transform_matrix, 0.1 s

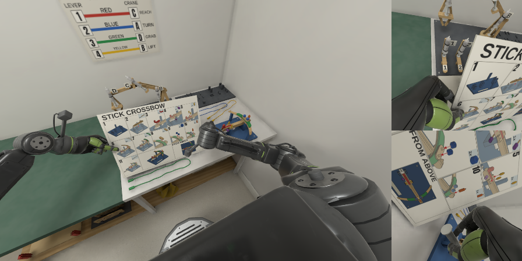R 438 -276 101, 2 -55 -83, 100 1 1, 6, tips 15 33 124, 15 61 125, 7 45 63, -10 43 56, -22 42 51. L 517 152 158, -32 -72 -61, -87 -5 50, 0, tips 15 -39 124, 18 -51 126, 6 -45 63, -10 -41 57, -22 -41 52. Base. Head -24 49. Camera 95 -32 626, 60 -27 -75, -41 -91 0
right matrix: -0.005 1.000 0.017 0.438 0.835 0.013 -0.551 -0.276 -0.551 0.012 -0.834 0.101; gripper: 0.006; thumb: 0.015 0.033 0.124; index: 0.015 0.061 0.125; middle: 0.007 0.045 0.063; ring: -0.010 0.043 0.056; little: -0.022 0.042 0.051
left matrix: 0.388 -0.866 -0.316 0.517 -0.689 -0.045 -0.723 0.152 0.612 0.499 -0.614 0.158; gripper: 0.000; thumb: 0.015 -0.039 0.124; index: 0.018 -0.051 0.126; middle: 0.006 -0.045 0.063; ring: -0.010 -0.041 0.057; little: -0.022 -0.041 0.052
base: 0.000 0.000 0.000
head: -0.421 0.850

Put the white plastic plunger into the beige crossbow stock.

right matrix: -0.003 1.000 0.017 0.438 0.835 0.012 -0.550 -0.276 -0.550 0.012 -0.835 0.101; gripper: 0.000; thumb: 0.016 0.044 0.121; index: 0.017 0.051 0.121; ring: -0.011 0.043 0.056; little: -0.021 0.042 0.051
left matrix: 0.388 -0.865 -0.317 0.518 -0.689 -0.044 -0.724 0.174 0.612 0.500 -0.613 0.154; thumb: 0.018 -0.053 0.119; index: 0.019 -0.037 0.119; ring: -0.010 -0.042 0.056; little: -0.022 -0.042 0.051
